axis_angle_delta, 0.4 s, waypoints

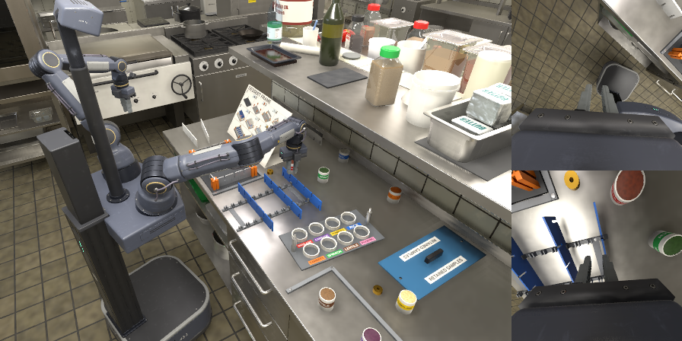R 602 -379 105, 0 1 -100, 92 -39 0, 21. L 260 399 251, 0 0 -100, 30 -96 0, 18. Base. Camera -381 -1156 1009, 57 58 -59, 71 -70 0

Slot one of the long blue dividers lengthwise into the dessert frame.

right position: 0.9 -5.1 0.0; rotation: -0.02 -0.03 1.00 8.7
left position: 0.0 0.0 0.0
base: 0.0 0.0 0.0
